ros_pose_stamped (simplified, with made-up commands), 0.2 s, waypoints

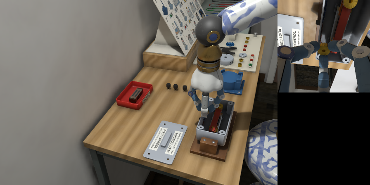R 357 132 112, 1 0 -100, -94 35 -1, 17, tips 0 -16 146, 15 8 146, -14 8 146. Base. Camera 235 748 638, 39 -71 -59, -90 -42 -10
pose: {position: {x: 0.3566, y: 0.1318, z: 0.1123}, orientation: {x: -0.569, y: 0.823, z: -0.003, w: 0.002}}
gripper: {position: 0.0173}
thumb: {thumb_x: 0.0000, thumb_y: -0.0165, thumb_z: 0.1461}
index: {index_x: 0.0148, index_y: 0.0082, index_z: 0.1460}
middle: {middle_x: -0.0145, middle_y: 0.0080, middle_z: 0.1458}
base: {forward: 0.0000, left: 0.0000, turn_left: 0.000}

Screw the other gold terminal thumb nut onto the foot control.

pose: {position: {x: 0.3368, y: 0.1456, z: 0.1150}, orientation: {x: -0.715, y: 0.699, z: -0.002, w: -0.002}}
gripper: {position: 0.0027}
thumb: {thumb_x: 0.0000, thumb_y: -0.0100, thumb_z: 0.1432}
index: {index_x: 0.0060, index_y: 0.0042, index_z: 0.1421}
middle: {middle_x: -0.0070, middle_y: 0.0026, middle_z: 0.1417}
base: {forward: 0.0000, left: 0.0001, turn_left: 0.000}
